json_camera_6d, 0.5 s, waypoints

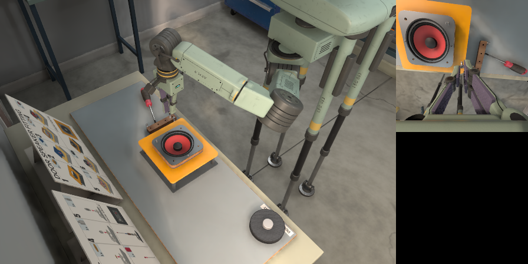R -90 -81 1082, -1 65 76, -68 -56 47, 7. Base. Camera 921, 0 -66 -75
{"arm": {"position": [-0.090, -0.081, 1.082], "rotation": [-0.729, 0.515, -0.450, -0.684, -0.555, 0.473], "gripper": 0.007}, "base": [0.000, 0.000, 0.000]}

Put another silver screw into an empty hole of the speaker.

{"arm": {"position": [-0.053, -0.050, 1.078], "rotation": [-0.885, 0.352, -0.305, -0.466, -0.670, 0.578], "gripper": 0.005}, "base": [0.000, 0.000, 0.000]}
